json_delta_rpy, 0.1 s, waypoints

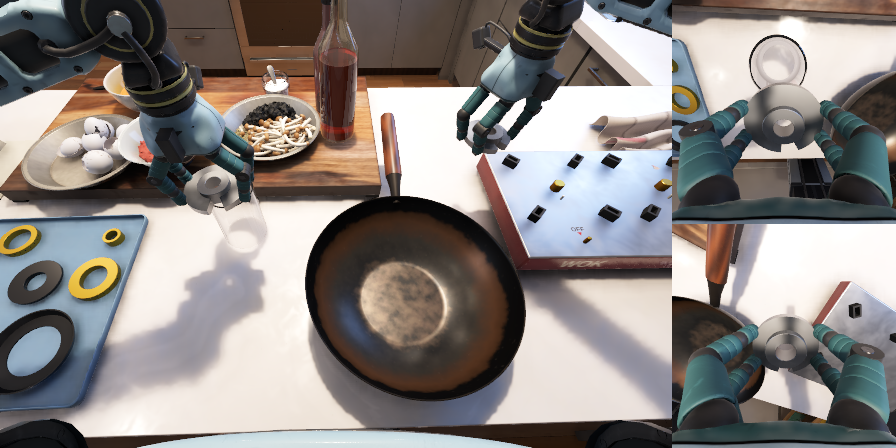R 527 -232 202, 3 1 -100, 49 -87 1, 53, tips 19 -33 130, 19 37 131, -19 37 131, -19 -33 131. L 414 179 199, 2 -4 -100, 5 -100 4, 70, tips 19 43 131, 19 -43 131, -19 -44 131, -19 42 131. Base. Head 0 55. Camera 125 12 522, 57 -1 -82, 0 -100 1

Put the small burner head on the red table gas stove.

{"right": {"position": {"x": 0.9, "y": -7.4, "z": -2.8}, "rotation": {"roll": 0.5, "pitch": 0.0, "yaw": 0.0}, "grip": 0.35, "thumb": {"thumb_x": -0.7, "thumb_y": 19.2, "thumb_z": -4.1}, "index": {"index_x": 2.0, "index_y": -34.0, "index_z": -10.0}, "middle": {"middle_x": 2.0, "middle_y": -33.0, "middle_z": -9.0}, "ring": {"ring_x": 2.0, "ring_y": 32.0, "ring_z": -10.0}}, "left": {"position": {"x": 1.0, "y": -7.4, "z": 2.1}, "rotation": {"roll": 0.2, "pitch": 0.0, "yaw": 0.3}, "grip": 0.50, "thumb": {"thumb_x": 0.0, "thumb_y": -22.3, "thumb_z": -2.8}, "index": {"index_x": 2.0, "index_y": 35.9, "index_z": -7.0}, "middle": {"middle_x": 2.0, "middle_y": 37.0, "middle_z": -7.0}, "ring": {"ring_x": 2.0, "ring_y": -34.0, "ring_z": -7.0}}, "base": {"forward": 17.9, "left": -68.4, "turn_left": -4.4}, "head": {"pan": 0.4, "tilt": -0.2}}
